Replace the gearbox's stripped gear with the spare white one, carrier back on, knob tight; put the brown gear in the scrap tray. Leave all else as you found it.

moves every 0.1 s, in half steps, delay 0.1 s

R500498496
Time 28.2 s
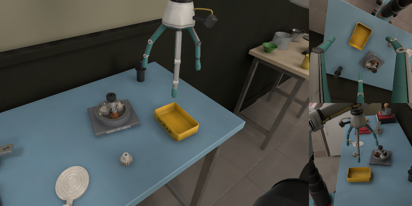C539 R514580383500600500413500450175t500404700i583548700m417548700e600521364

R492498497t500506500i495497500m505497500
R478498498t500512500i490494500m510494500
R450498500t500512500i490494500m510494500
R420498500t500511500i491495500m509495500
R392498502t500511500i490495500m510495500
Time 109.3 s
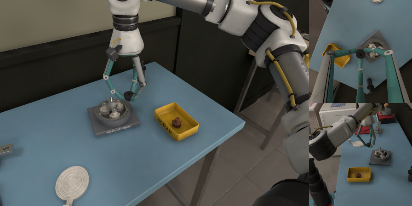C539 R476594378501600499427501568025t500482698i516509698m482510699e562542377

R431526547502468502500i482492494m519490493e437514495
R458528529502468502500e466516498
R479522514502468502500
R490512505502472502500
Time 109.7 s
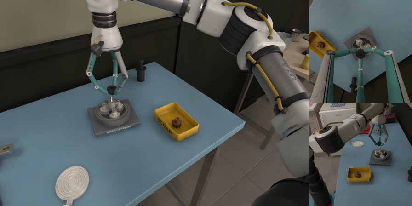C539 R467598385500600499416501553025t500482698i516509698m482510699e553544376

hold
hold
R500500496
hold
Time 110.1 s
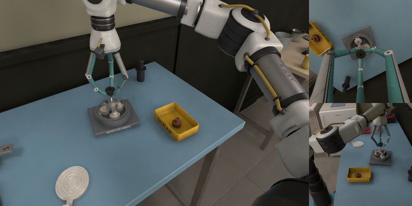C539 R466599385500600500412500547025t500482698i516509698m482510699e553544377

hold
hold
R502500494
R502502494
R502508494
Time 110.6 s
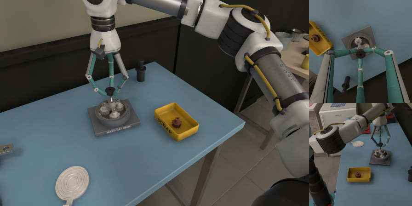C539 R467599385500600500412500547025t500482698i516509698m482510699e554544377

R500512496
R500514496
R500514496i482493494m519491493
R500512496
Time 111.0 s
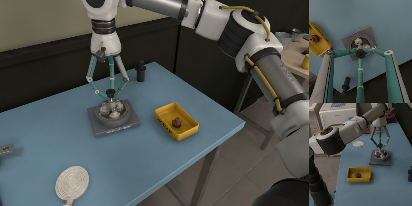C539 R467601384500600500412500547025t500482698i516509698m482510699e554545377

R500508496
hold
hold
R500498496
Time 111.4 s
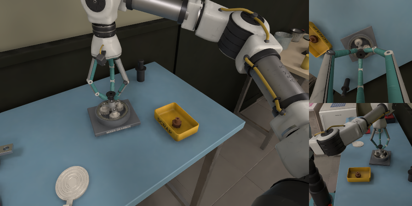C539 R467603384500600500412500547025t500483698i516510698m482511699e554546377

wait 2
R500498496500524500500
R500498496500552500500
R500498498500590500500
R500498498500618500500
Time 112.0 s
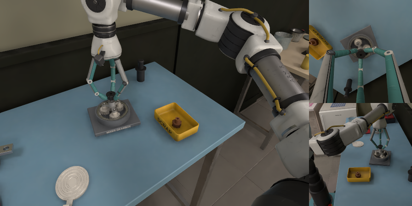C539 R467603384500600500425500566025t500483698i516510698m482511699e554546377

R500498498500638500500
R500498498500646498500t500510497i480492493m519490493
R500498498500648498500e502488496
R500498498500648500500i480493493
